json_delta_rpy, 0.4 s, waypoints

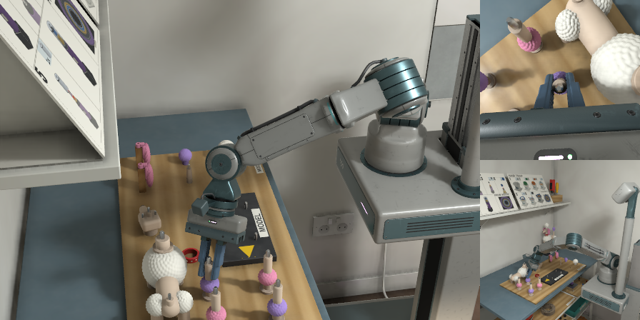R 566 356 82, 22 37 -90, 86 -51 0, 17. Camera 680 1471 1037, -13 -84 -53, -99 15 0

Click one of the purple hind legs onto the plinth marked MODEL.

{"arm": {"position": {"x": -2.2, "y": -9.8, "z": 44.9}, "rotation": {"roll": -0.3, "pitch": 0.1, "yaw": -1.3}, "grip": 0.00}}
